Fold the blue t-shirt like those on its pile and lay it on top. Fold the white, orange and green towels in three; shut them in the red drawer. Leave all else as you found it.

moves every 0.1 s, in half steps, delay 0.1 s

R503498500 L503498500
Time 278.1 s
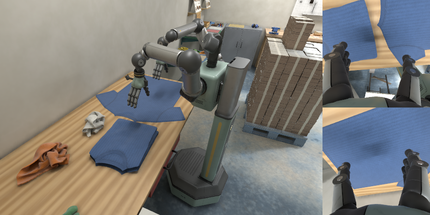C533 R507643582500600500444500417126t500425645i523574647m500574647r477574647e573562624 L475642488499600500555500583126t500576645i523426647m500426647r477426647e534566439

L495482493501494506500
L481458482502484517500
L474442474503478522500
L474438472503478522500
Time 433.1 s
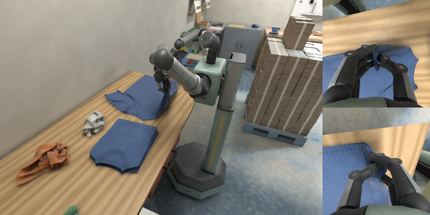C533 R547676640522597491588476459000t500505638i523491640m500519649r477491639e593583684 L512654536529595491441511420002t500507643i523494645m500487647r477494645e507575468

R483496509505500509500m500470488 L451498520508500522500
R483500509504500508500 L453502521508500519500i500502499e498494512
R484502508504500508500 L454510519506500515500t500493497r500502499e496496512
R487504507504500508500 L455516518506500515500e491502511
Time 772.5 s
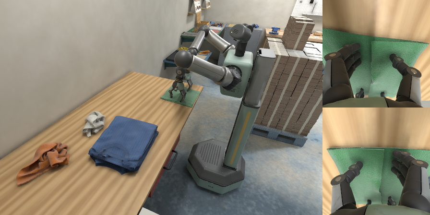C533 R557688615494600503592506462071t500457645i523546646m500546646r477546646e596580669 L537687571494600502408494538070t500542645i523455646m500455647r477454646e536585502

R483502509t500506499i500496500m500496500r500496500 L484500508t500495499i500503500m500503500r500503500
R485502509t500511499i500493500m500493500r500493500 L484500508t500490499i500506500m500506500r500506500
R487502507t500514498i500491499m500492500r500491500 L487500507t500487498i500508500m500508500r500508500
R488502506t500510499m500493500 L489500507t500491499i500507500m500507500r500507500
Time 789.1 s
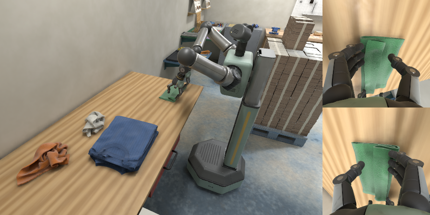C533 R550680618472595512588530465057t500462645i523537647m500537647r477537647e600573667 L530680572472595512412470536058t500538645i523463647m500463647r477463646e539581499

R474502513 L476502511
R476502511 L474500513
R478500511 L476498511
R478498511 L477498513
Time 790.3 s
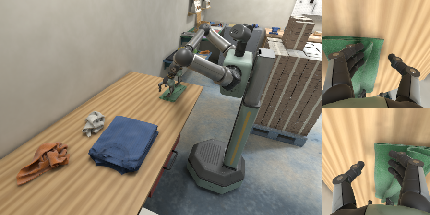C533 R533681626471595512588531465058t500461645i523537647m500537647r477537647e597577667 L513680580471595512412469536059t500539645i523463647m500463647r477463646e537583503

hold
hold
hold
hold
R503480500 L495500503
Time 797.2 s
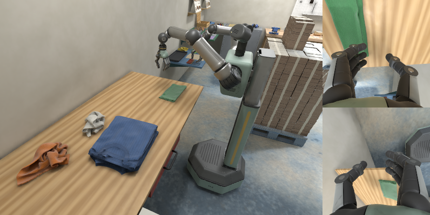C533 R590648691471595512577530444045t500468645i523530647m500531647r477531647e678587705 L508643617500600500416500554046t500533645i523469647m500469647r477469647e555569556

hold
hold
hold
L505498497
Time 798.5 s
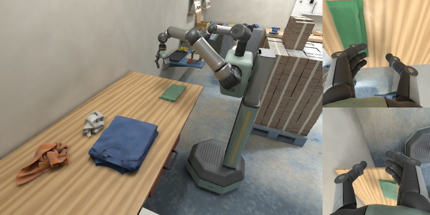C533 R588648690471595512578530445045t500468645i523530647m500531647r477531647e676587704 L507642615500600500415500553046t500533645i523469647m500469647r477469647e554569554

B517525516
B520529519
B523534522
B526538525
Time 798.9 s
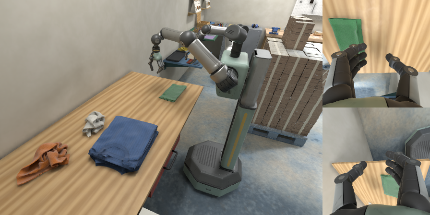C533 R571648680471595511580530448045t500468645i523530647m500531647r477531647e658586698 L493643601500600500413500549046t500533645i523469647m500469647r477469647e544569542

B529543528
B531545530
B534549533
B536553535
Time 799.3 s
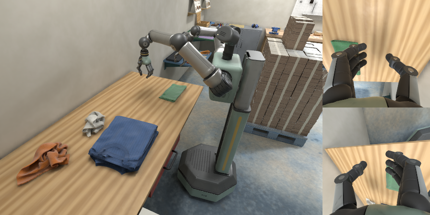C533 R547648663470595509584530454045t500468645i523530647m500531647r477531647e629586685 L475643579500600500410500543046t500533645i523469647m500469647r477469647e528569521

B537555537
B537556537
B539558538
B539559539
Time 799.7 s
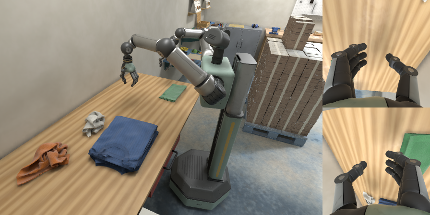C533 R509648631470595505589530465045t500468645i523530647m500531647r477531647e591587666 L448643538500600500405500531046t500533645i523469647m500469647r477469647e509569491

B540560540
B539559538
B540559538
B538558538
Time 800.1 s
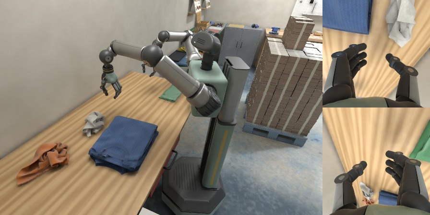C533 R476648595469595502592530476045t500468645i523530647m500531647r477531647e554587640 L427643496500600500402500520046t500533645i523469647m500469647r477469647e493569456

B537556537
B535552535
B534549533
B531546531
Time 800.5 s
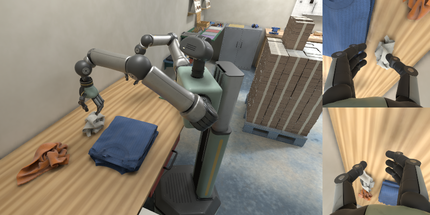C533 R449648557469595498594530487045t500468645i523530647m500531647r477531647e522587611 L411643453500600500400500508046t500533645i523469647m500469647r477469647e482569422

B529542528
R504498501 B527540526
B524535523
B521530520
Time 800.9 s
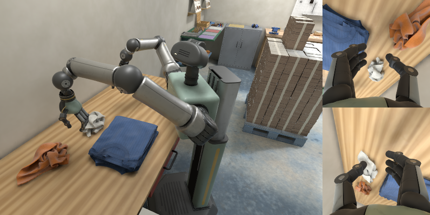C533 R431648527470595495595530495045t500468645i523530647m500531647r477531647e499587586 L403643420500600500400500499046t500533645i523469647m500469647r477469647e476569394

B518525517
B513519513
B509513509
B506508506
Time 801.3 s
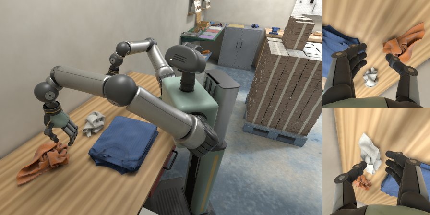C533 R422648507470595494595530500045t500468645i523530647m500531647r477531647e486587571 L399643399500600500400500494046t500533645i523469647m500469647r477469647e474569378

hold
hold
hold
hold
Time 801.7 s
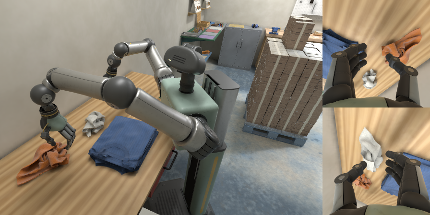C533 R420648504470595493595530501045t500468645i523530647m500531647r477531647e484587568 L399643395500600500400500493046t500533645i523469647m500469647r477469647e474569374

hold
hold
hold
L505498497 B500500499
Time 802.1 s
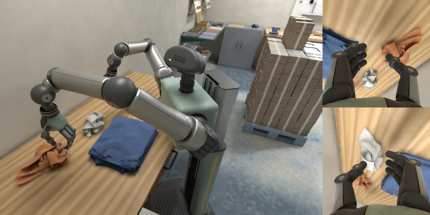C533 R420648504470595493595530501045t500468645i523530647m500531647r477531647e484587568 L399643395500600500400500493046t500533645i523469647m500469647r477469647e474569375

L507498495 B500500497
L507498491500498500500 B500500495
L507498485500496500500 B500500494
L507498482 B500500493
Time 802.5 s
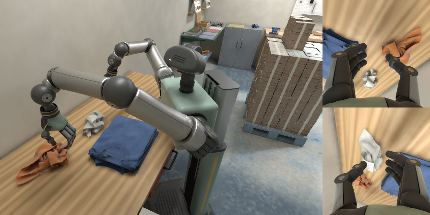C533 R421648505470595494595530500045t500468645i523530647m500531647r477531647e485587568 L399643396500600500400500493046t500533645i523469647m500469647r477469647e473568374

L509498482500496500500 B500501491
L511498480500496500500 B500501490
L512498476500496500500 B500500489
L511500473500494500500 B500500488
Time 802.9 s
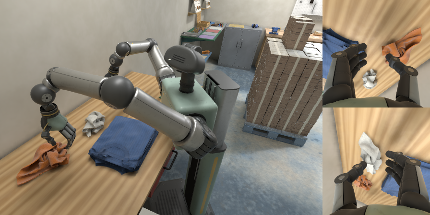C533 R422648508470595494595530498045t500468645i523530647m500531647r477531647e488587569 L399643396500600500400500493046t500533645i523469647m500469647r477469647e472568372

L512500472500494500500 B500501486
L513498467500494500500 B500501484
L515498466500494500500 B500500484
L515498466500494500500 B500501483
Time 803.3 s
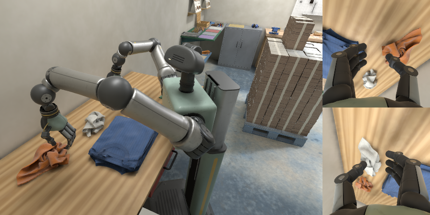C533 R425648513470595496595530494045t500468645i523530647m500531647r477531647e494587572 L399643395500600500400500493046t500533645i523469647m500469647r477469647e471567369

L516500464500492500500 B500501482
L516500461500492500500 B501501481
L515498458500492500500 B501501480
L517498457500492500500 B500501479
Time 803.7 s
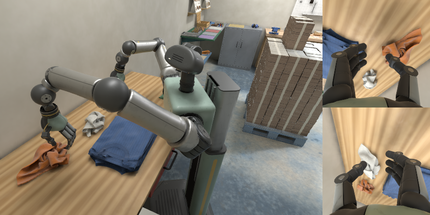C533 R430648519469595497595530489045t500468645i523530647m500531647r477531647e501587574 L399643395500600500400500493046t500533645i523469647m500469647r477469647e469566365

L518498455500492500500 B500501478
L518498455500492500500 B500501478
L518498455500490500500 B500501477
L517500453500490500500 B500500477
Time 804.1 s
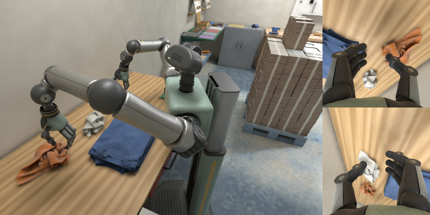C533 R435648526469595499594530482045t500468645i523530647m500531647r477531647e510587576 L399643395500600500400500493046t500533645i523469647m500469647r477469647e467565361

L519498451500490500500 B500501476
L519498451500490500500 B500501476
L519498451499490502500 B501501476
L519500451500490500500 B501501476
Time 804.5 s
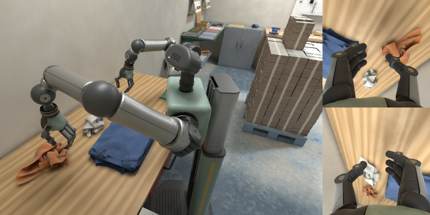C533 R442648534469595502592530475045t500468645i523530647m500531647r477531647e520587578 L399643396500600500400500493046t500533645i523469647m500469647r477469647e464565358

L519500451500490500500 B500501475
L519498451500492500500 B500501476
L520496452500492500500 B500501477
L517498453500490500500e518498468 B500501476
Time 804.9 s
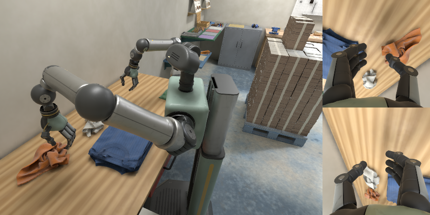C533 R449648541469595504590530469045t500468645i523530647m500531647r477531647e530587579 L399643396500600500400500493046t500533645i523469647m500469647r477469647e461566354

L517500453500490500500 B500501476
L517498453500490500500 B500501477
L516498454500492500500 B500501478
L517500457500492500500 B501501478
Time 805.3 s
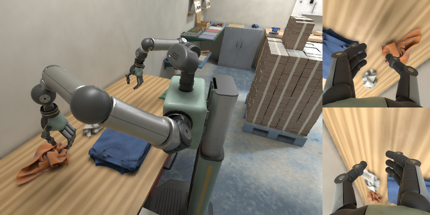C533 R457648547470595506588530462045t500468645i523530647m500531647r477531647e541587580 L399643395500600500400500493046t500533645i523469647m500469647r477469647e459566351

L517500457500492500500 B501501478
L515498458500492500500 B500501479
L514498460500492500500 B500501480
L516498461500492500500 B500501481
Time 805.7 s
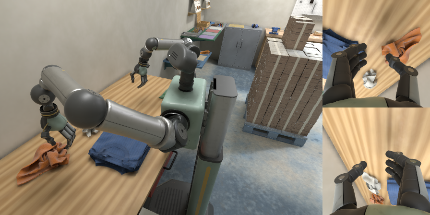C533 R463648553470595508585530457045t500468645i523530647m500531647r477531647e550587579 L399643396500600500400500493046t500533645i523469647m500469647r477469647e457567348

L514498463498492499500e515498481 B500501482
L512500466498492499500e515496484 B500500483
L512498469500494500500e515498481 B500500484
L512498472500494500500e514500483 B500501485
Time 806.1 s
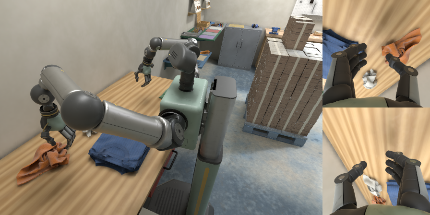C533 R470648556471595510582530452045t500468645i523530647m500531647r477531647e557587579 L399643396500600500400500493046t500533645i523469647m500469647r477469647e455567347

L511498473e512500484 B500501487
L508500473500496500500e510500488 B500500488
L509498476500494500500e510498488 B500500489
L509498482e507498491 B500501490
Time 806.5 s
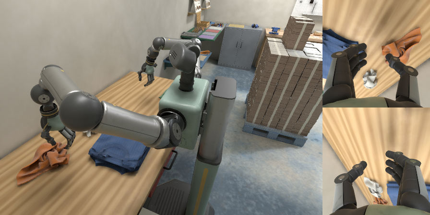C533 R475648559471595511580530448045t500468645i523530647m500531647r477531647e563587578 L399643396500600500400500493046t500533645i523469647m500469647r477469647e454567347

L507498485500498500500e506500492 B500501492
L505500484500496500500e505500494 B500500493
L506500487 B500500495
L505498494 B500500496
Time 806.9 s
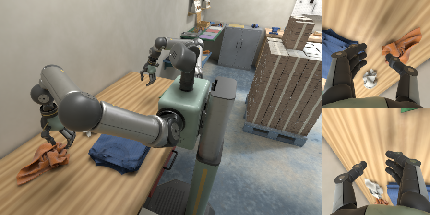C533 R478648561472595512579530446045t500468645i523530647m500531647r477531647e567587577 L399643396500600500400500493046t500533645i523469647m500469647r477469647e454567346

L504498495
hold
hold
L479512494500486500500t500499500i500501500m500501500r500501500
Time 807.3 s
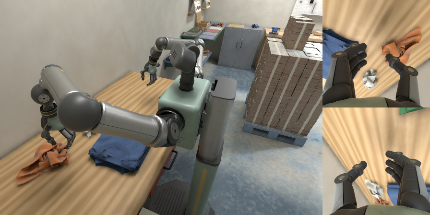C533 R479648562472595512578530446045t500468645i523530647m500531647r477531647e568587577 L399643396500600500400500493046t500533645i523469647m500469647r477469647e454568346

L456524491500474500500
L446530490501470498500t500496500i500502500m500502500r500502500
L446530490501468498500t500498500
L449528490500468500500t500496499i500502499m500502499r500502499
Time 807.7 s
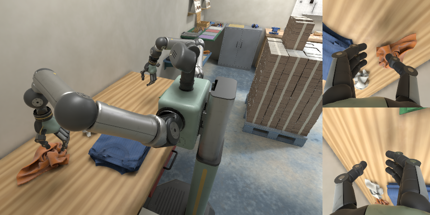C533 R479648562472595512578530446045t500468645i523530647m500531647r477531647e568587577 L391647394501600500402501478044t500532645i523470647m500470647r477470647e449570349

L450528488500468500500t500499500i500501500m500501500r500501500
L450528488502468501500t500501500
L449528490502470501500t500501500m500501500r500501500
L449528490500470500500i500501500m500501500r500501500
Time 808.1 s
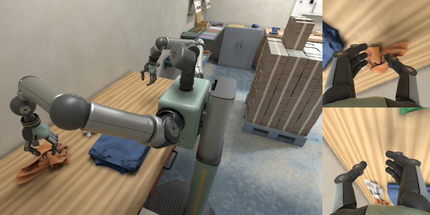C533 R479648562472595512578530446045t500468645i523530647m500531647r477531647e568587577 L380654392502600501411502454041t500529645i523471647m500471647r477471646e443574354

L449528490500468500500t500499500
L449528490500468500500t500497500i500502500m500501500r500501500
L449528490500470500500t500499500
L449528490502468501500t500498500m500502500r500501500
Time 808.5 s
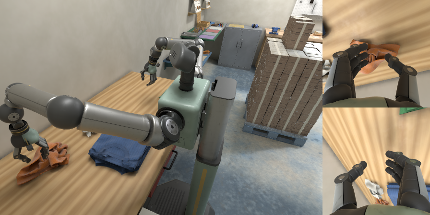C533 R479648562472595512578530446045t500468645i523530647m500531647r477531647e568587577 L368660390502600502424503435040t500529645i523472647m500472646r477472646e436579362

L449528490502468501500t500499500m500501500r500501500
L449528490500468500500
L453526491500472500500
L471516495500482500500
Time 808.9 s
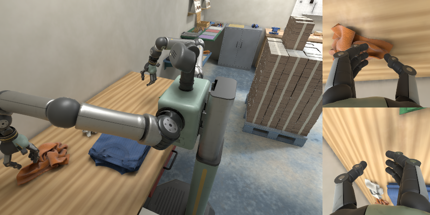C533 R479648561472595512578530446045t500468645i523530647m500531647r477531647e568587577 L356667388502600503443504418037t500528645i523473647m500473646r477473646e428588373

hold
hold
hold
L504498498
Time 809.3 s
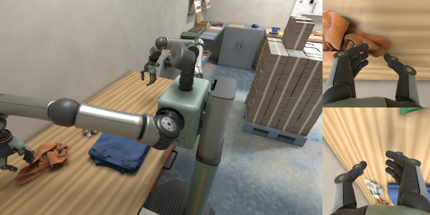C533 R479648562472595512578530446045t500468645i523530647m500531647r477531647e568587577 L352669387502600503449504414037t500528645i523473647m500473646r477473646e426592379

hold
L502510497500504500500
L505526491500512500500
L507540485500518500500
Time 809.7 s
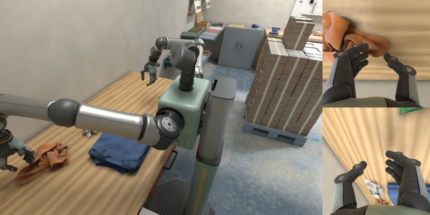C533 R479648562472595512578530446045t500468645i523530647m500531647r477531647e568587577 L352670387502600503448504414037t500528645i523473647m500473646r477473646e426592378

L507544485502520501500
L503544490502518501500
L502544494500518500500
L504544498500514500500
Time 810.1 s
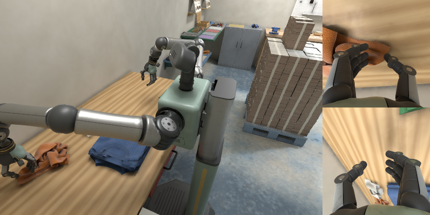C533 R479648561472595512578530446045t500468645i523530647m500531647r477531647e568587577 L352680384502600503437504423037t500528645i523473647m500473646r477473646e425595373

L503544500
L502532497
L502514497
Lt500501500
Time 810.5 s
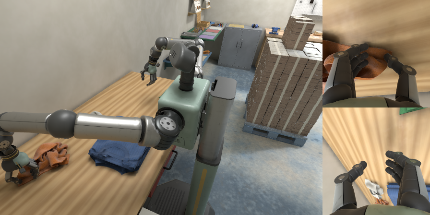C533 R479648562472595512578530446045t500468645i523530647m500531647r477531647e568587577 L352688384503600503432504427037t500528645i523473647m500473646r477473646e425599372

hold
hold
Lr500500501
Lt500499501i500502500m500501501r500501501
L504506501t500498500i500501500
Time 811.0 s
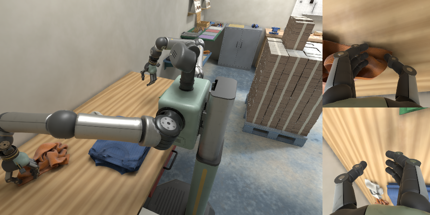C533 R479648562472595512578530446045t500468645i523530647m500531647r477531647e568587577 L352688384502600503432504427037t500528645i523473647m500473646r477473646e425600372

L506504502t500493498i500504499m500503499r500503499
L506504502t500488497i500507499m500506499r500506499
L506504502t500487497m500506499r500506499
L506502502i500506499
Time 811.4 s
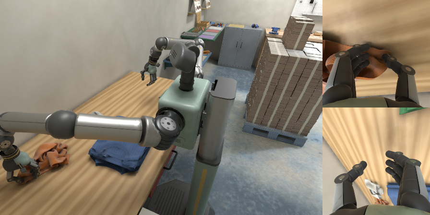C533 R479648562472595512578530446045t500468645i523530647m500531647r477531647e568587577 L353688385503600504432504427026t500521643i523478646m500477645r477477646e425599372

L506502499t500492498i500505499m500506499r500505499
L506502499t500494498i500505499r500505499
L506502502t500495499m500505500r500505500
L506502502t500496499i500504499m500504500r500505500
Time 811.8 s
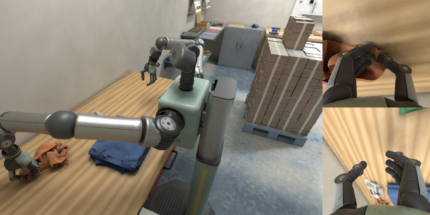C533 R479648562472595512578530446045t500468645i523530647m500531647r477531647e568587577 L354688386503600503432504427012t500512641i523484645m500482644r477482645e425599371

L506502502i500503500m500504500
L506502502t500496499i500503500r500503500
L506502502i500503500m500503500r500503500
L507502501m500503500r500503500
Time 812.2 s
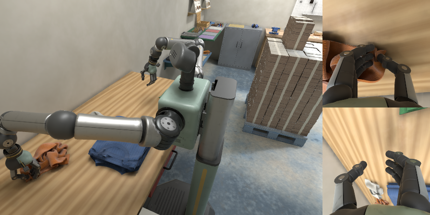C533 R479648562472595512578530446045t500468645i523530647m500531647r477531647e568587577 L355688387503600503432504427007t500510641i523487645m500486644r477486645e425598370

L507502501t500496499i500502500
Li500502500m500503500r500502500
Lt500495499
Li500502500m500503500
Lm500504500r500502500
Lt500495499i500502500
L503502500t500494498r500503500
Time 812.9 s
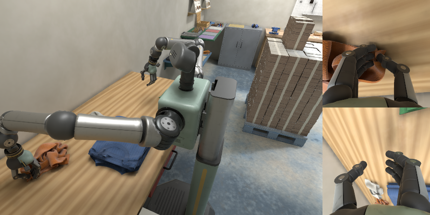C533 R479648562472595512578530446045t500468645i523530647m500531647r477531647e568587577 L355688387502600503432504427005t500510642i523491645m500487645r477489645e426598369

Lm500505499
Lt500493498i500502500
hold
Li500502499r500503499
Lt500493497i500502499m500506498r500504499
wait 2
L504470498496500502500t500493497
L506438499495500503500
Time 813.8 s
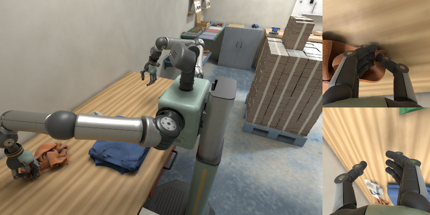C533 R479648562472595512578530446045t500468645i523530647m500531647r477531647e568587577 L355688387502600503432504427004t500509643i523493645m500487646r477491645e425598370

L507420501498500506500t500493497
L511420499499500507500i500502500m500507499
L514422498501500511500
L514422498504498514500
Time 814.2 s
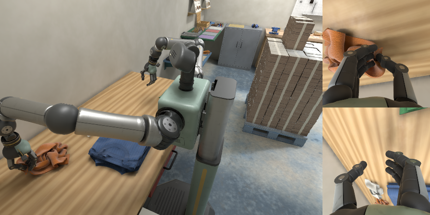C533 R479648562472595512578530446045t500468645i523530647m500531647r477531647e568587577 L356671387497600501432499427003t500508643i523494644m500487646r477492645e429589367

L514424498506498512500t500492497m500507498r500503500
L517424498506500512500
L519426502506500512500i500501500
L522424502506500512500i500502500m500508498r500503499
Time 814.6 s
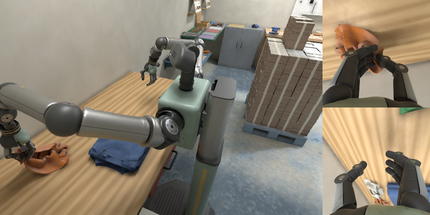C533 R479648562472595512578530446045t500468645i523530647m500531647r477531647e568587577 L359654387487599505433495426003t500508643i523495644m500488647r477493645e436582357

L519424502506500512500t500491496
L519424502504500514500m500509497
L519426505506500512500r500503499
L519424505506500512500
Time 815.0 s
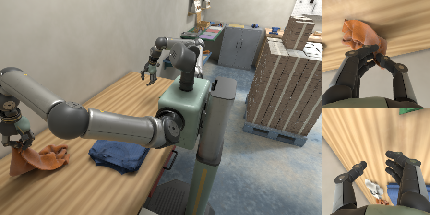C533 R479648562472595512578530446045t500468645i523530647m500531647r477531647e568587577 L363638388477597509433491426003t500508643i523496645m500488647r477493645e444577349

L519426508506500512500
L519426508504500511500r500503499e528472494
L521424509504500514500e531468494
L521426512504500514500e531472494
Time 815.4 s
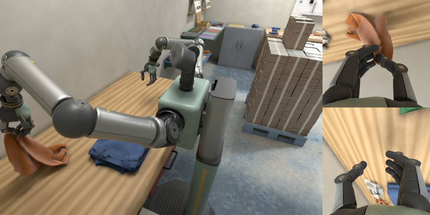C533 R479648561472595512578530446045t500468645i523530647m500531647r477531647e568587577 L367621390468594513434488425003t500508643i523497644m500488647r477494645e450572345

L521428512506500512500e528474497
L521428512506500512500e527474498
L522426515506500512500e528474500
L523428516506500512500e526476503
